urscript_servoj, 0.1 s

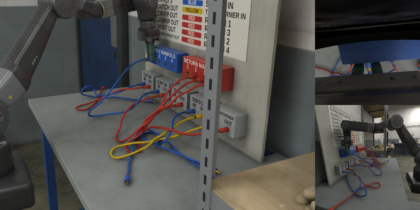R joints -23 50 33 -3 92 23, 715 200 213, 10 -1 -99, 0 -100 1, 13. Torso joints 365. Base. Camera 61 -1128 498, 44 84 -31, 89 -46 1
servoj([-0.4078, 0.8735, 0.5810, -0.0509, 1.5978, 0.4071])
rq_move(224)
set_torso([0.365])
set_base([0.000, 0.000, 0.0000])

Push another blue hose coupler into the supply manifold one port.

servoj([-0.4092, 0.8796, 0.5737, -0.0514, 1.5948, 0.4082])
rq_move(254)
set_base([0.000, 0.000, 0.0001])
